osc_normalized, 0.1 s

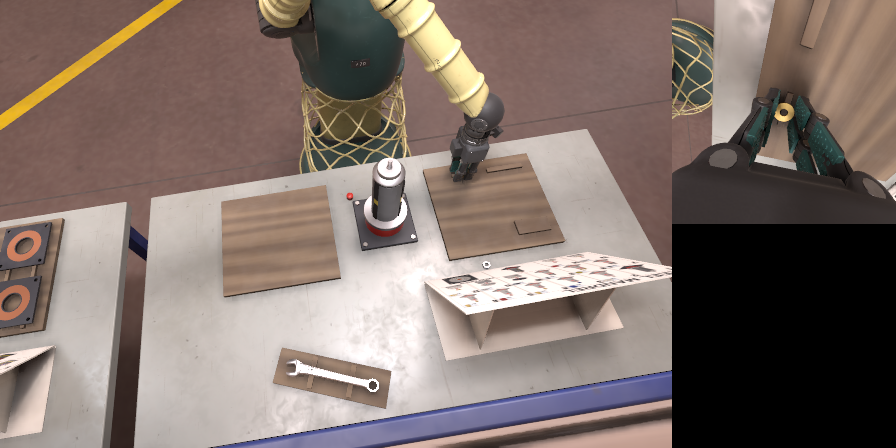R 603 217 35, 1 -1 -100, 100 2 1, 22. Base. Camera 1200 -153 993, -46 1 -89, 13 99 -6

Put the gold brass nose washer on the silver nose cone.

[0.005, -0.008, 0.074, 0.000, 0.000, 0.000, 0.69, 0.000, 0.000, 0.000]
